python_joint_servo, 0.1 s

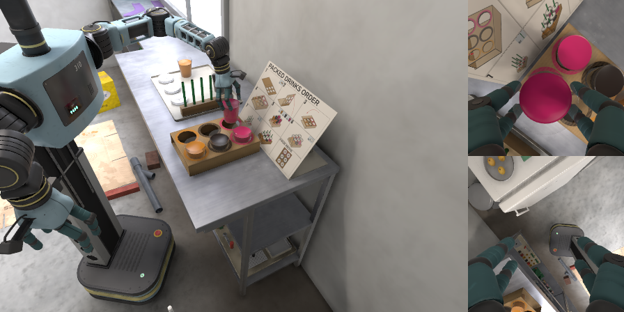R joints 128 102 -101 126 -80 116 21, 308 -413 1188, 0 0 -100, -100 -9 0, 84, tips 18 -50 132, 19 50 131, -19 50 131, -19 -50 131. L joints 90 65 -94 100 -96 73 -69, 530 306 1057, 23 -6 -97, -26 -97 0, 64, tips 19 40 131, 19 -41 131, -19 -41 131, -19 39 131. Torso joints 807. Base. Camera 673 -648 1698, -9 71 -70, 99 14 1
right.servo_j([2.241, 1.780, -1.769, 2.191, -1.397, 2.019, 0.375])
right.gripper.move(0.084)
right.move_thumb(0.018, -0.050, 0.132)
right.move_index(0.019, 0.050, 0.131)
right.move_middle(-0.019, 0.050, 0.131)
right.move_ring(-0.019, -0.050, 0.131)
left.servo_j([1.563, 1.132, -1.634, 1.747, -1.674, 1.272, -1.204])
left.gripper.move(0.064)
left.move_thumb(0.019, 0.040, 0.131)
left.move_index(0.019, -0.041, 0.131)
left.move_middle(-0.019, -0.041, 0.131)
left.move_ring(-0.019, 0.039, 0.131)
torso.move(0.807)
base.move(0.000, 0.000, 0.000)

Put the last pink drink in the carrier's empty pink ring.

right.move_middle(-0.019, 0.050, 0.132)
left.servo_j([1.552, 1.129, -1.639, 1.745, -1.682, 1.257, -1.202])
left.gripper.move(0.049)
left.move_thumb(0.018, 0.034, 0.131)
left.move_index(0.019, -0.028, 0.130)
left.move_middle(-0.019, -0.029, 0.130)
left.move_ring(-0.019, 0.027, 0.130)
